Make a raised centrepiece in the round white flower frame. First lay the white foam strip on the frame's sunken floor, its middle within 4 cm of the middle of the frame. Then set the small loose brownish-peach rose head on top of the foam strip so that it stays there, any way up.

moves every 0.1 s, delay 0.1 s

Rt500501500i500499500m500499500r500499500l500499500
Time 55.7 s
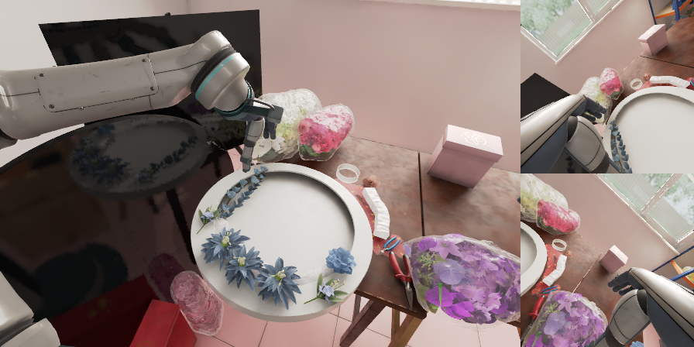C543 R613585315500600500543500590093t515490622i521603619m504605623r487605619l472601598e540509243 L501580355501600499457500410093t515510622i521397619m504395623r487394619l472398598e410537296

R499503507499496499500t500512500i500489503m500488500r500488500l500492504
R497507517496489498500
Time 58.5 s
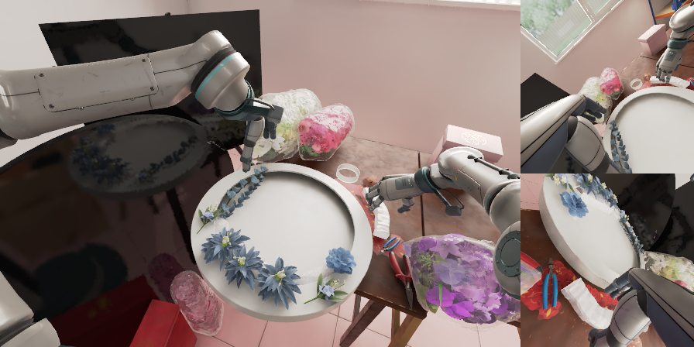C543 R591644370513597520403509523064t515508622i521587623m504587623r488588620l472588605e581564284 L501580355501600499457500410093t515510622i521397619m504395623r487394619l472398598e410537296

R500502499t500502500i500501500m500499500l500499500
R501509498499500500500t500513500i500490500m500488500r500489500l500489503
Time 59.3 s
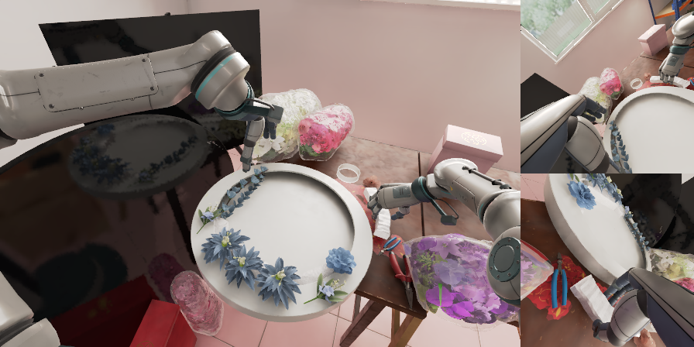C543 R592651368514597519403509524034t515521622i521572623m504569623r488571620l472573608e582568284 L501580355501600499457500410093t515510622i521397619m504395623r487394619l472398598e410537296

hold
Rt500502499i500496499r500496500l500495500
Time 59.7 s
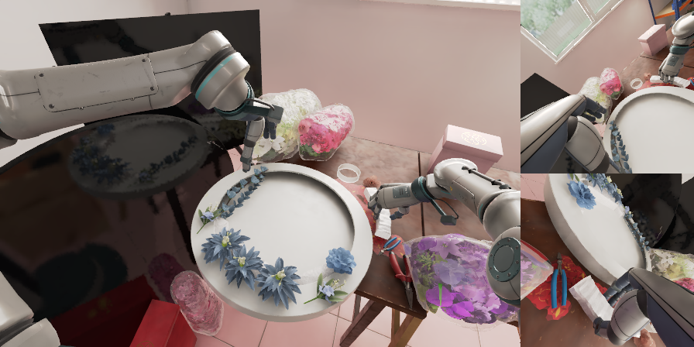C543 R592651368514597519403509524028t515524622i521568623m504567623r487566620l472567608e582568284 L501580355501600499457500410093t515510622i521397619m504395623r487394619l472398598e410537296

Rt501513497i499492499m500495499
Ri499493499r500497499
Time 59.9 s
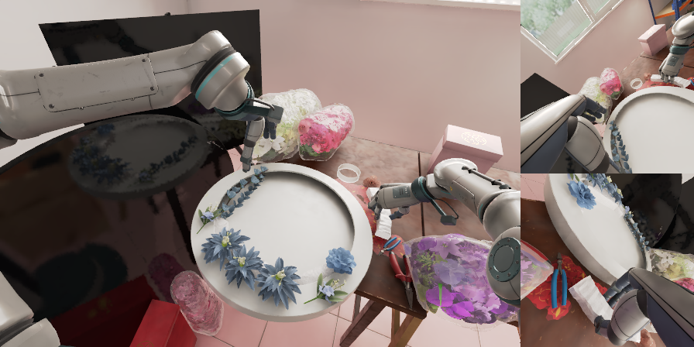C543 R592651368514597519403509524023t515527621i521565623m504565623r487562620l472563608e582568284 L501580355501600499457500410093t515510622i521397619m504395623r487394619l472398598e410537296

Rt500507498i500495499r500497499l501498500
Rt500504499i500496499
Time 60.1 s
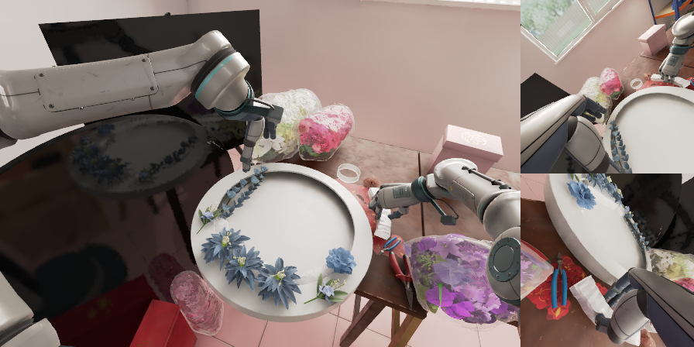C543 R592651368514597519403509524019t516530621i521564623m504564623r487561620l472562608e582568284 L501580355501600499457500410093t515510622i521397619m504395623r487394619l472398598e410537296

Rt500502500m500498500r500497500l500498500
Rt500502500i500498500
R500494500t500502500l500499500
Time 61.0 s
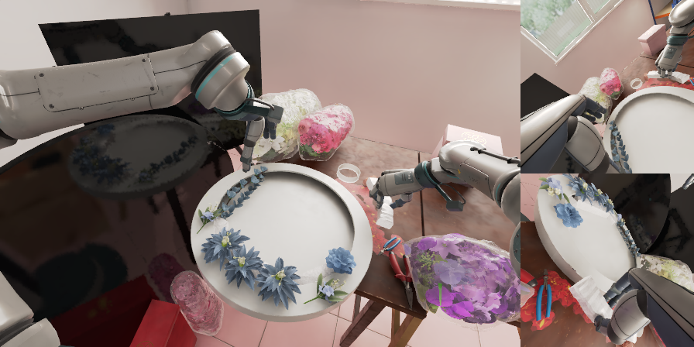C543 R586637368514597520403509524021t515527622i521563623m504563623r487557620l472559608e578554282 L501580355500600499457499410093t515510622i521397619m504395623r487394619l472398598e410537297

R449497495t500504499m500498500l500499500e475477497
R448501494e474482498
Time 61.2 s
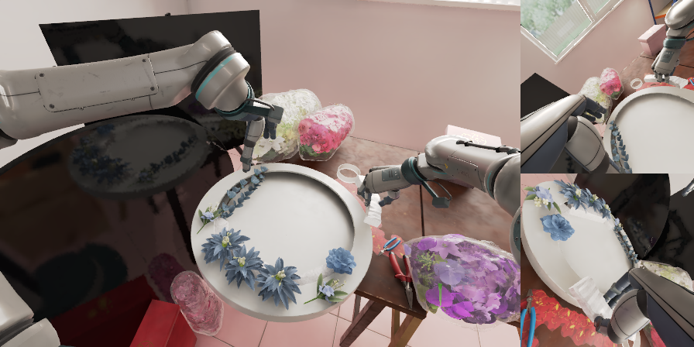C543 R576634367514597520403509524021t515526623i521563623m504563623r487557620l472559608e573547282 L501580355501600499457500410093t515510622i521397619m504395623r487394619l472398598e411537296

R449501495i500498500
R448501495r500499499
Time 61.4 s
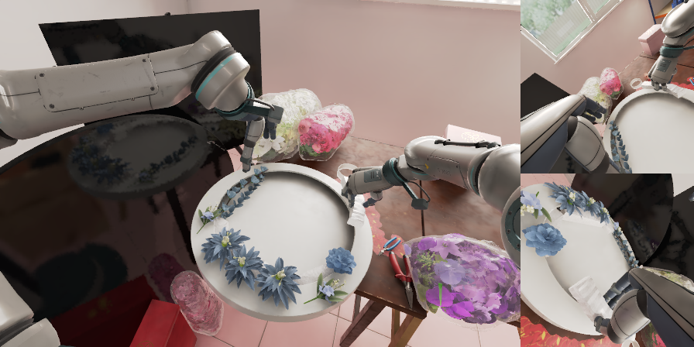C543 R564634365514597519403509524021t515526623i521563623m504562623r487557620l472558608e567543281 L501580355500600499457499410093t515510622i521397619m504395623r487394619l472398598e410537296

R448502495i500497500
R449502495
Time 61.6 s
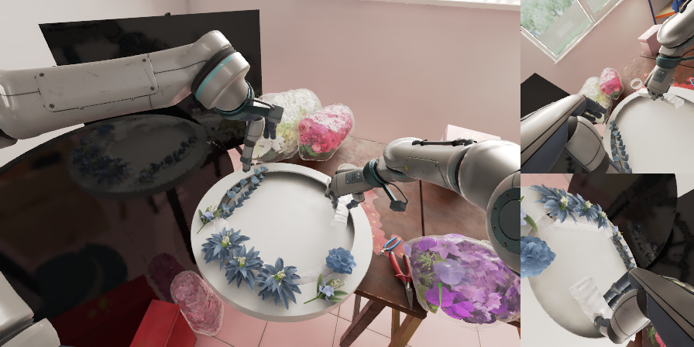C543 R552634364514597519403509524021t515526623i521563623m504562623r487556620l472558608e561540281 L501580355500600499457499410093t515510622i521397619m504395623r487394619l472398598e410537296

R449502495e485494498
R452508495e495500500
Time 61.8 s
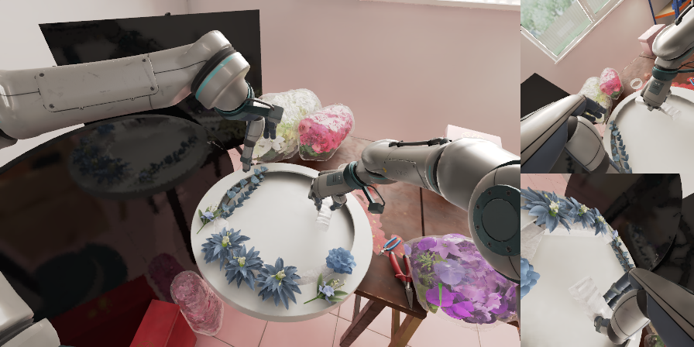C543 R541635363514597519403509524021t515526623i521562623m504562623r487556619l472558608e556538280 L501580355500600499457499410093t515510622i521397619m504395623r487394619l472398598e410537296

R457516496e497507504
R469523497l500499500e500513507
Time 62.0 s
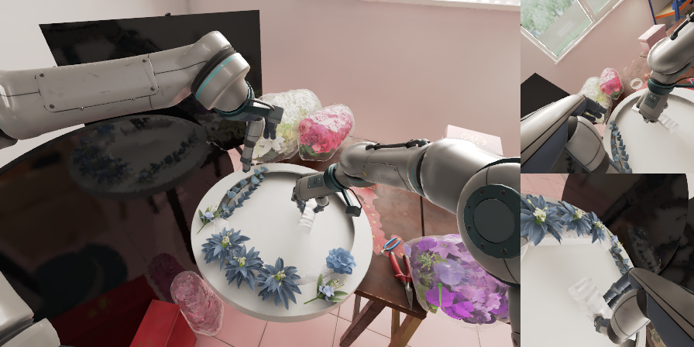C543 R530636362514597519403509524021t515526623i521562623m504562623r487556619l472558608e555538280 L501580355501600499457500410093t515510622i521397619m504395623r487394619l472398598e411537296

R483526498500500500500e502515509
R493524499
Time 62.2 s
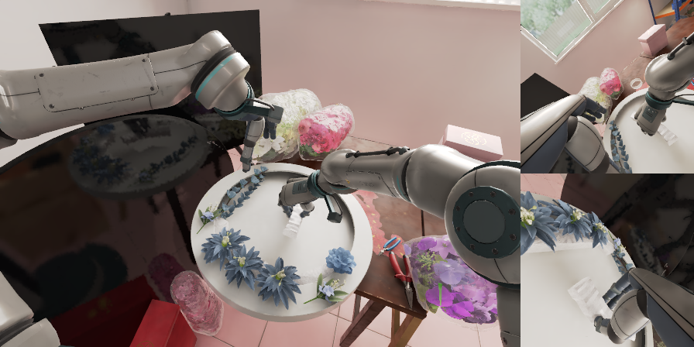C543 R523641361514597519403509524020t515526623i521562623m504562623r487556619l472557608e554541282 L501580355501600499457500410093t515510622i521397619m504395623r487394619l472398598e411537296

R498519500
R500511501
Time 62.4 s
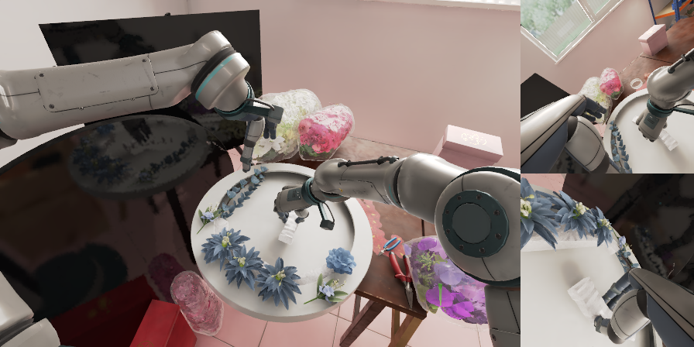C543 R521648360514597519403509524020t515526623i521562623m504562623r487556619l472557607e554545284 L501580355501600499457500410093t515510622i521397619m504395623r487394619l472398598e410537296

R500505500
hold
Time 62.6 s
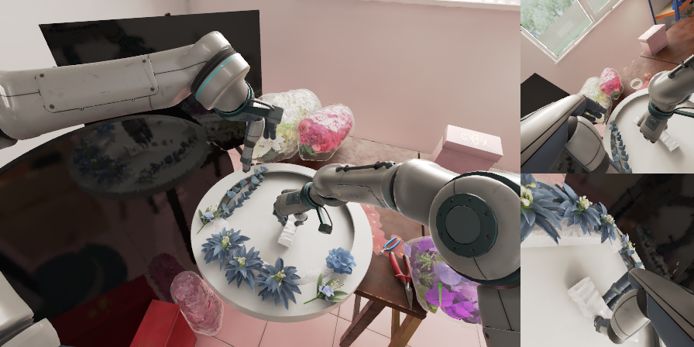C543 R521650361514597519403509524020t515526623i521562623m504562623r487556619l472557607e555546284 L501580355501600499457500410093t515510622i521397619m504395623r487394619l472398598e410537296

hold
R501500500
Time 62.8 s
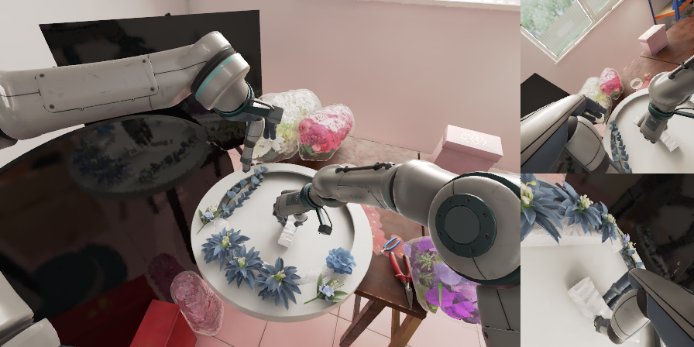C543 R521650361514597519403509524020t515526623i521562623m504562623r487556619l472557607e555546284 L501580355501600499457500410093t515510622i521397619m504395623r487394619l472398598e410537296

Rt500501500i500503500m500503500r500505502l499505501
Rt500486501i500518501m500519502r500518504l497520500
Rt500472500i500532498m500528501r500537502l499534496
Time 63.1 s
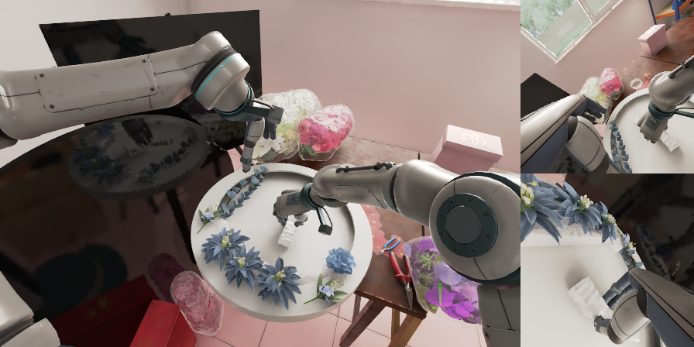C543 R521650361514597519403509524023t515526623i521564623m504564623r487558620l471559608e555546284 L501580355501600499457500410093t515510622i521397619m504395623r487394619l472398598e410537296

R500500500t501473499m500530499r501534500l500532494
Rt500479498i500521496m500520498r501529497l500522494
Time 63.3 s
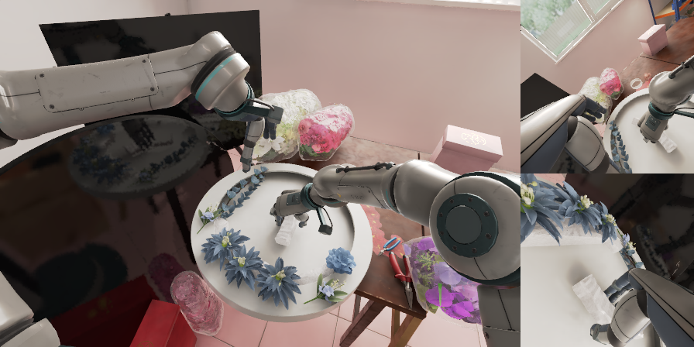C543 R521650361514597519403509524070t515504624i521590623m504588625r487587622l470587605e555546284 L501580355501600499457500410093t515510622i521397619m504395623r487394619l472398598e410537296

Rm500513498r500517496l503509496
Rr500508498l502506497
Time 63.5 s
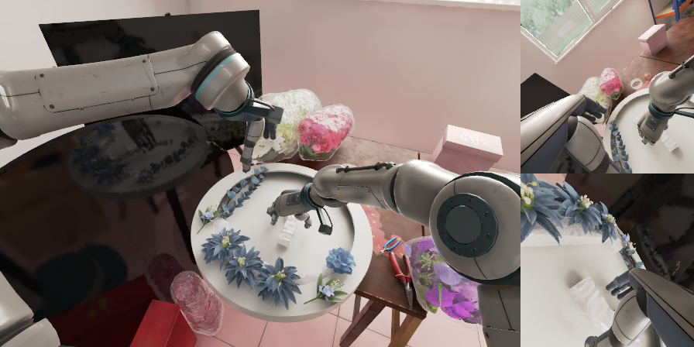C543 R521650361514597519403509524084t515497622i521596621m504596623r488597621l470594602e555546284 L501580355501600499457499410093t515510622i521397619m504395623r487394619l472398598e410537296

Rt500499500
Ri500501500l500503499
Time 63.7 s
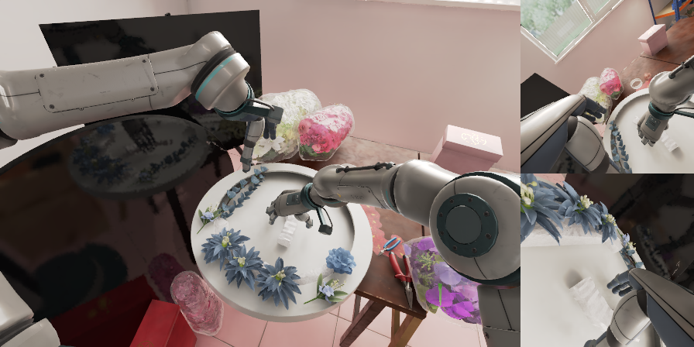C543 R521650361514597519403509524090t515494622i521599620m504600623r488602619l472597601e555546284 L501580355501600499457500410093t515510622i521397619m504395623r487394619l472398598e410537296

Rr500499500
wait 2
R500492500
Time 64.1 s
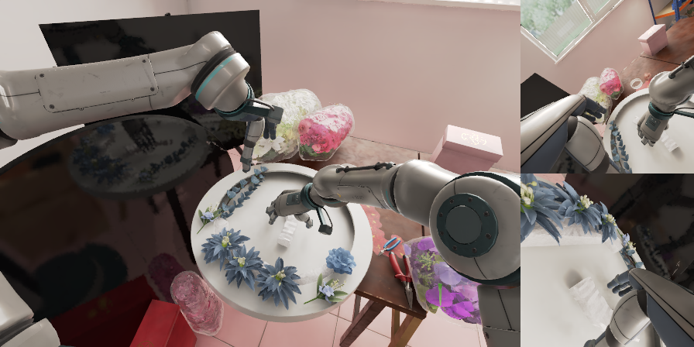C543 R521650361514597519403509524091t515494622i521600620m504601623r488601619l472599600e555546284 L501580355501600499457500410093t515510622i521397619m504395623r487394619l472398598e410537296

R500481500
R503472501502505502500
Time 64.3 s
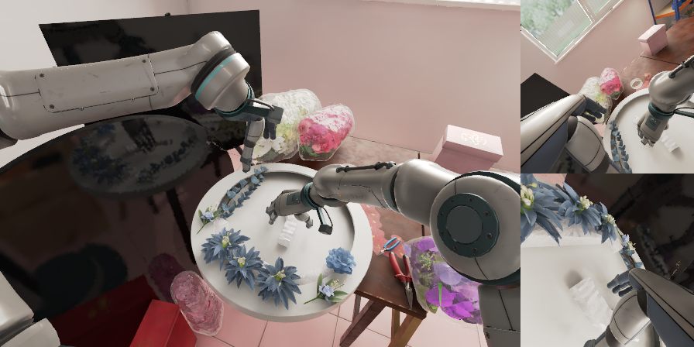C543 R521648361514597519403509524091t515495622i521600620m504601623r488601619l472599600e555545284 L501580355501600499457499410093t515510622i521397619m504395623r487394619l472398598e410537296

R507467503505512505500
R515471507508517507500
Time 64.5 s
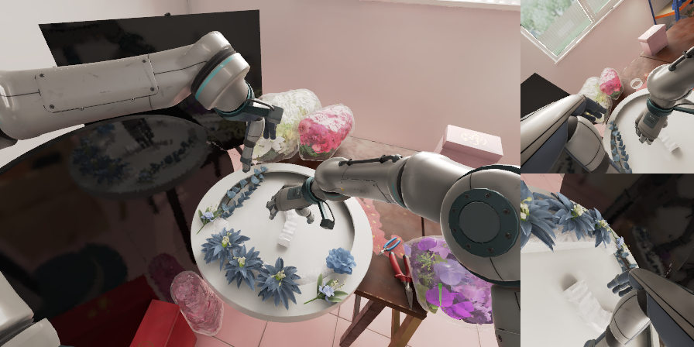C543 R522641361513597521405506529091t515495622i521600620m504601623r488601619l472599600e557538280 L501580355501600499457500410093t515510622i521397619m504395623r487394619l472398598e411537296

R523479512509520508500
R528488515509522508500
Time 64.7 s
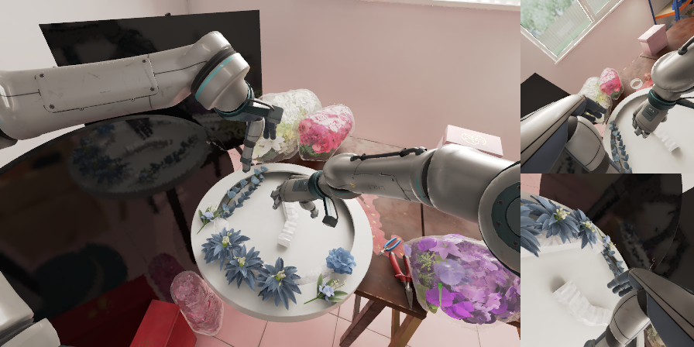C543 R526634364511596526410499543091t515495622i521600620m504601623r488601619l472599600e564535277 L501580355501600499457500410093t515510622i521397619m504395623r487394619l472398598e410537297

R532496517508523508500
R533501517507523507500
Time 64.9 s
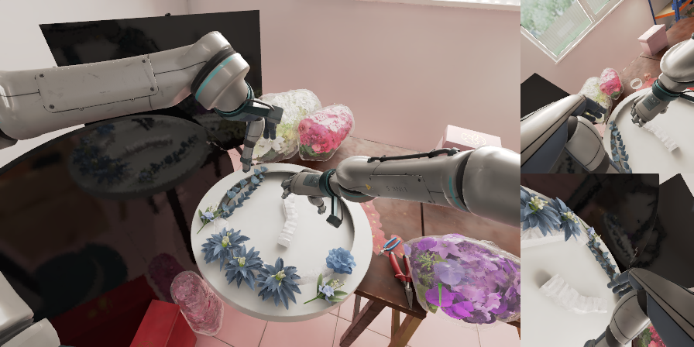C543 R530632366510595529416492554091t515495622i521600620m504601623r488601619l472599600e568535276 L501580355501600499457500410093t515510622i521397619m504395623r487394619l472398598e410537296

R533501518507523506500
R533501518507523506500
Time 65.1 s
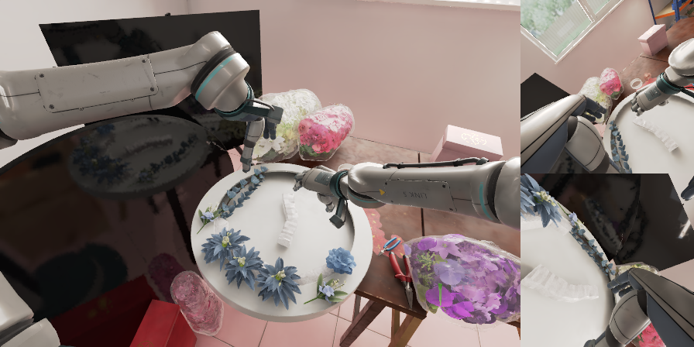C543 R538632370510594532428484567091t515495622i521600620m504601623r488601619l472599600e577539275 L501580355501600499457500410093t515510622i521397619m504395623r487394619l472398598e410537296

R534501518506524506500e537533495
R536501519504525506500e526529497
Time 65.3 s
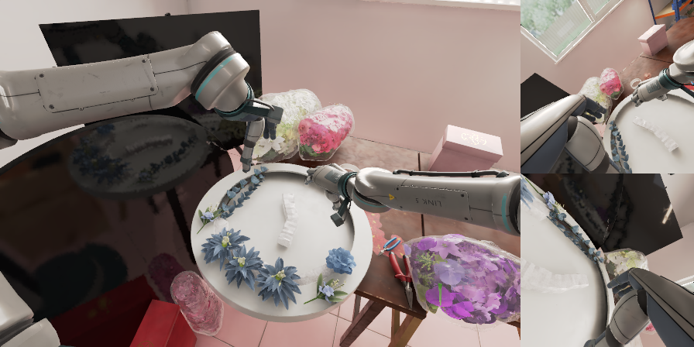C543 R547633375512593535446476581091t515495622i521600620m504601623r488601619l472599600e590548274 L501580355501600499457500410093t515510622i521397619m504395623r487394619l472398598e410537296

R537500520503525507500e514522500
R536500521503524507500
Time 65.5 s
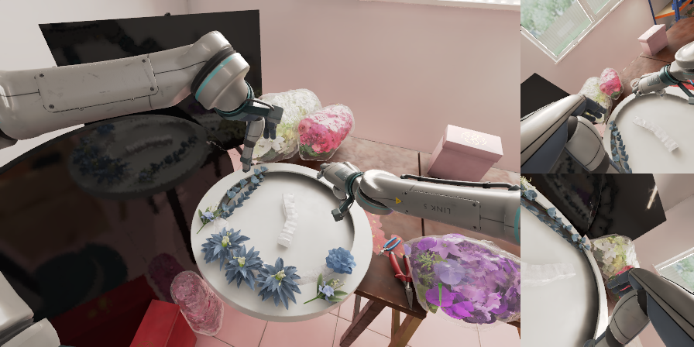C543 R553633378514593535459473587091t515495622i521600620m504601623r488601619l472599600e592551274 L501580355501600499457500410093t515510622i521397619m504395623r487394619l472398598e410537296

R536500521502524507500
R537500522501524507500
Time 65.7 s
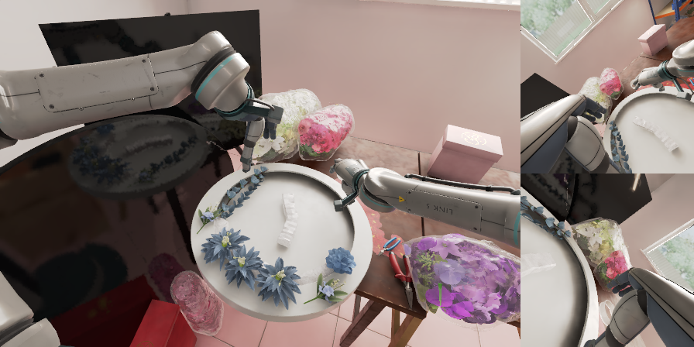C543 R563633384515593534482469593091t515495622i521600620m504601623r488601619l472599600e593556275 L501580355501600499457500410093t515510622i521397619m504395623r487394619l472398598e410537296

R537500522500524507500
R537500522499524508500
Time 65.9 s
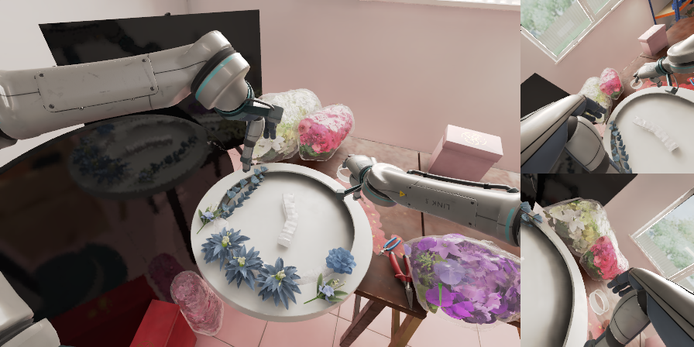C543 R570633387516594532496468595091t515495622i521600620m504601623r488601619l472599600e592557276 L501580355501600499457500410093t515510622i521397619m504395623r487394619l472398598e410537296

R538500522499523509500e488517512
R535501521498519509500e489523512
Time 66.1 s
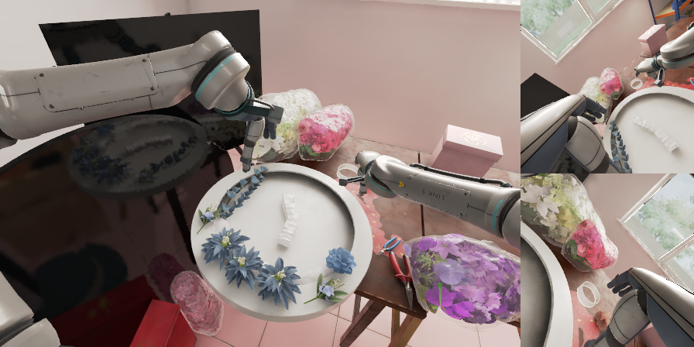C543 R580633393515595527521470593091t515495622i521600620m504601623r488601619l472599600e588561280 L501580355501600499457500410093t515510622i521397619m504395623r487394619l472398598e410537296

R532504519498515507500
R524509515499509504500
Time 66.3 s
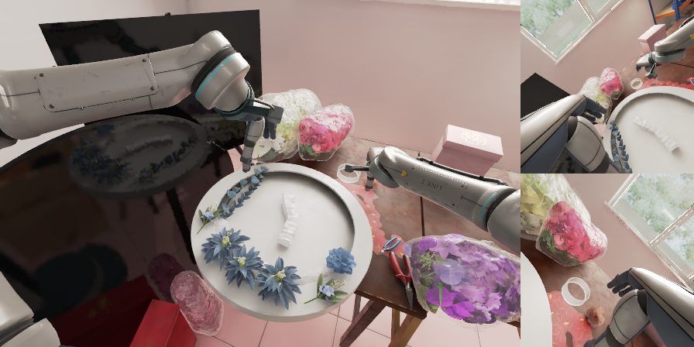C543 R586634396512596524532473591091t515495622i521600620m504601623r488601619l472599600e587564281 L501580355501600499457500410093t515510622i521397619m504395623r487394619l472398598e410537296

R514514509500504502500
R507512505501501500500
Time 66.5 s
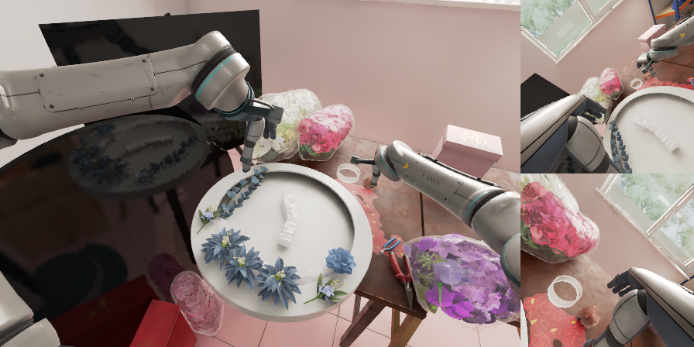C543 R592636399510597522540476588091t515495622i521600620m504601623r488601619l472599600e584570283 L501580355500600499457500410093t515510622i521397619m504395623r487394619l472398598e410537296

R502505502
hold
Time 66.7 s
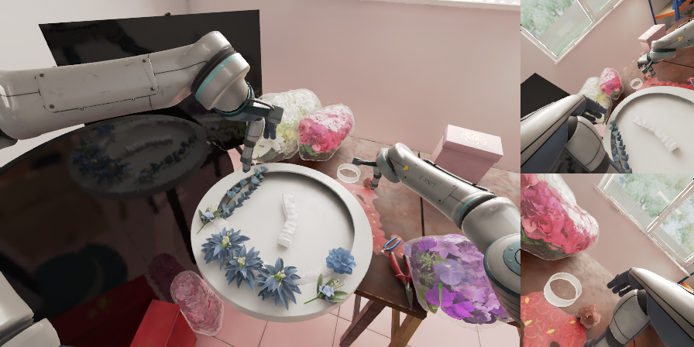C543 R593639400510597522542476588091t515495622i521600620m504601623r488601619l472599600e582573284 L501580355501600499457500410093t515510622i521397619m504395623r487394619l472398598e410537296

hold
hold
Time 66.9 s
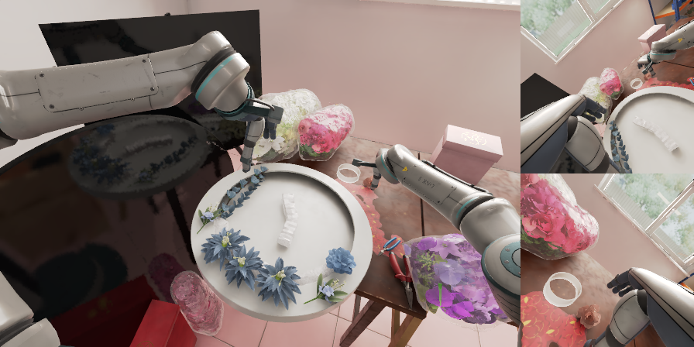C543 R593639401510597522541476588091t515495622i521600620m504601623r488601619l472599600e582573284 L501580355501600499457500410093t515510622i521397619m504395623r487394619l472398598e410537296

hold
R499508501
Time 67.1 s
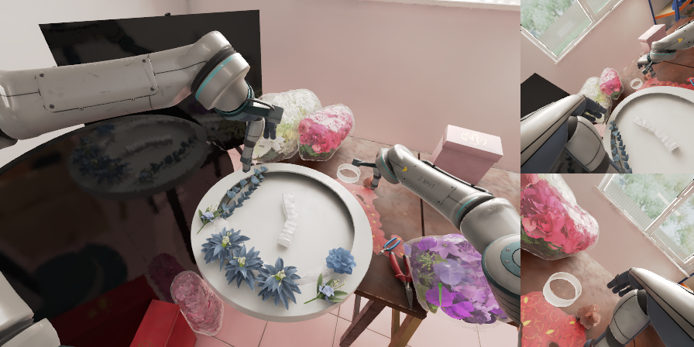C543 R593639401510597522541476588091t515495622i521600620m504601623r488601619l472599600e582573284 L501580355501600499457500410093t515510622i521397619m504395623r487394619l472398598e410537296

R496521502
R495527502499499500500
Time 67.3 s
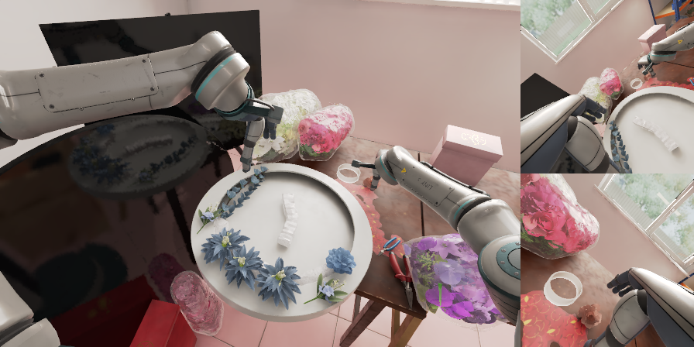C543 R593641401510597522541475588091t515495622i521600620m504601623r488601619l472599600e582574285 L501580355501600499457500410093t515510622i521397619m504395623r487394619l472398598e410537297

R497525501
R500516501
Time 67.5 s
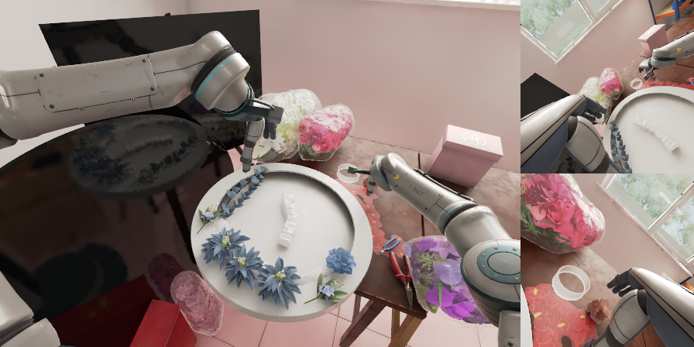C543 R592649401510597521541476588091t515495622i521600620m504601623r488601619l472599600e579580286 L501580355501600499457499410093t515510622i521397619m504395623r487394619l472398598e410537296

R500507501
R500502500
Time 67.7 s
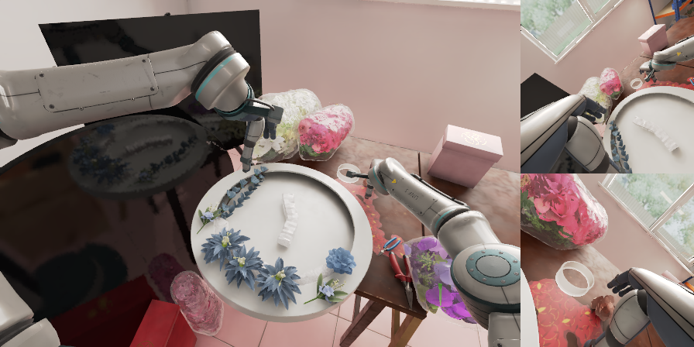C543 R592651401510597521541476588091t515495622i521600620m504601623r488601619l472599600e578582286 L501580355501600499457500410093t515510622i521397619m504395623r487394619l472398598e410537296

R500501500
R500502501
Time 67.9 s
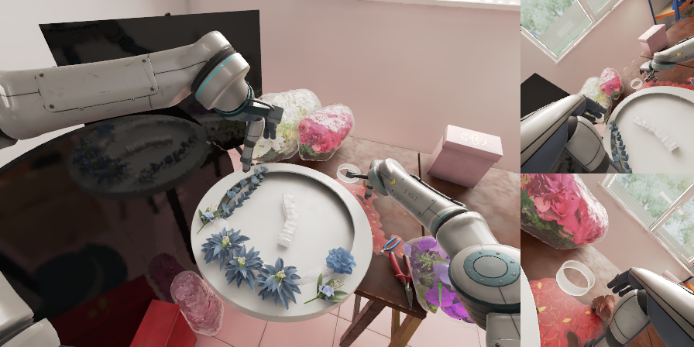C543 R592651401510597522541476588091t515495622i521600620m504601623r488601619l472599600e578582286 L501580355501600499457500410093t515510622i521397619m504395623r487394619l472398598e410537296

R500502501
hold
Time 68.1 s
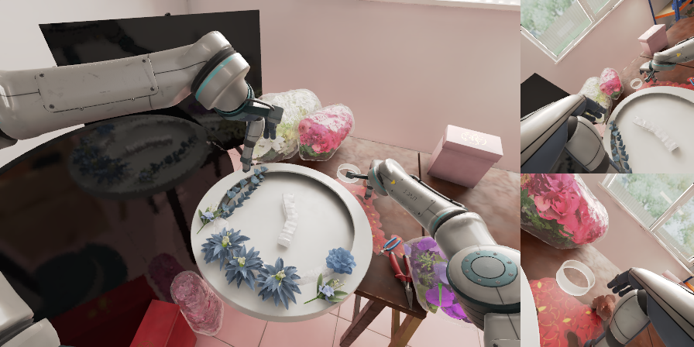C543 R592651402510597522541476588091t515494622i521600620m504601623r488601619l472599600e577583286 L501580355501600499457500410093t515510622i521397619m504395623r487394619l472398598e410537296

R500501500
hold
hold
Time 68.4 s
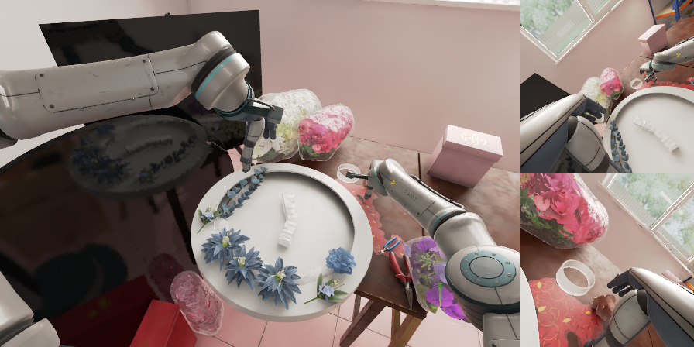C543 R592651402510597521541476588091t515494622i521600620m504601623r488601619l472599600e577583286 L501580355501600499457500410093t515510622i521397619m504395623r487394619l472398598e410537296

R500500500t500506500i500497501m500492500r500492500l500495503
R501500499501501500500t500511500i500493502m500487500r500487500l500491504
Rt500511500m500487500r500487500l500491504
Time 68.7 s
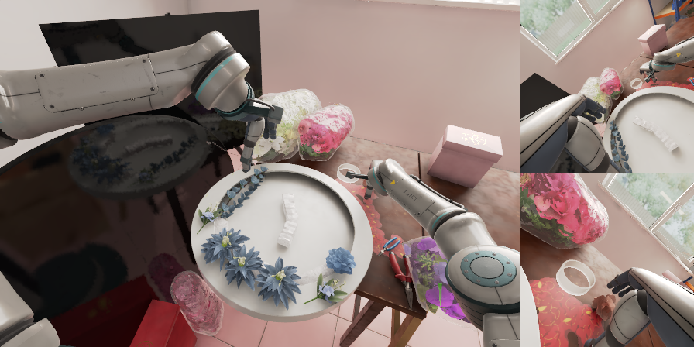C543 R592651401510597522541476588081t515499622i521597621m504594623r488594619l472595602e578583286 L501580355501600499457500410093t515510622i521397619m504395623r487394619l472398598e410537296

Rt500511500i500492502m500488500r500488500l500491503
R500501500t500509500i500490501m500488500r500488500l500491503
